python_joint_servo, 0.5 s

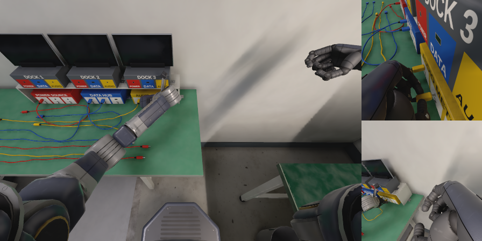R joints 78 88 -71 61 140 -87 -3, 479 -384 1143, -16 81 -56, 98 20 0, 11, tips 17 29 107, 18 66 108, 6 43 74, -10 40 66, -22 39 60. L joints 3 49 -52 58 -11 -96 138, 639 158 831, 52 2 -85, 4 -100 0, 1, tips 16 -35 106, 18 -57 109, 7 -45 63, -10 -43 56, -22 -42 51. Torso joints 559. Base. Head 0 54. Camera 106 -2 1411, 59 0 -81, 0 -100 0
right.servo_j([1.365, 1.533, -1.231, 1.071, 2.436, -1.511, -0.045])
right.gripper.move(0.011)
right.move_thumb(0.017, 0.029, 0.107)
right.move_index(0.018, 0.066, 0.108)
right.move_middle(0.006, 0.043, 0.074)
right.move_ring(-0.010, 0.040, 0.066)
right.move_little(-0.022, 0.039, 0.060)
left.servo_j([0.055, 0.848, -0.906, 1.014, -0.190, -1.682, 2.410])
left.gripper.move(0.001)
left.move_thumb(0.016, -0.035, 0.106)
left.move_index(0.018, -0.057, 0.109)
left.move_middle(0.007, -0.045, 0.063)
left.move_ring(-0.010, -0.043, 0.056)
left.move_little(-0.022, -0.042, 0.051)
torso.move(0.559)
base.move(0.000, 0.000, 0.000)
head.move(0.002, 0.942)

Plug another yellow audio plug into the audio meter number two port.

right.servo_j([1.361, 1.533, -1.232, 1.068, 2.436, -1.511, -0.046])
right.gripper.move(0.012)
right.move_thumb(0.018, 0.029, 0.107)
right.move_index(0.018, 0.065, 0.108)
right.move_middle(0.006, 0.043, 0.075)
right.move_little(-0.021, 0.039, 0.060)
left.servo_j([0.031, 0.877, -0.890, 0.951, -0.178, -1.648, 2.413])
left.gripper.move(0.000)
left.move_thumb(0.020, -0.057, 0.092)
left.move_index(0.023, -0.036, 0.093)
left.move_middle(0.007, -0.044, 0.063)
head.move(-0.001, 0.940)
